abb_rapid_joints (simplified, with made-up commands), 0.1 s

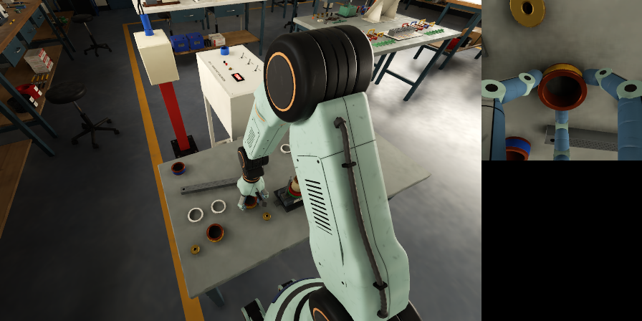R joints 2 29 124 2 20 -63, 382 -16 22, 0 0 -100, 51 86 0, 54, tips 0 -34 147, 31 18 147, -30 17 147. Torso joints 282. Base. Camera 42 178 709, 59 -27 -76, -42 -91 0
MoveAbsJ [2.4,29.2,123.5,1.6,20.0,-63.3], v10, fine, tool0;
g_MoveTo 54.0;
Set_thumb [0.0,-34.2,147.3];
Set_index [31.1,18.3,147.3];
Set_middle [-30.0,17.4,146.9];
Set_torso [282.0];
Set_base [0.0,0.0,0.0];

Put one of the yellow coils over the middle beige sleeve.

g_MoveTo 38.7;
Set_thumb [0.0,-26.9,143.7];
Set_index [19.1,11.3,142.2];
Set_middle [-20.1,11.4,142.8];
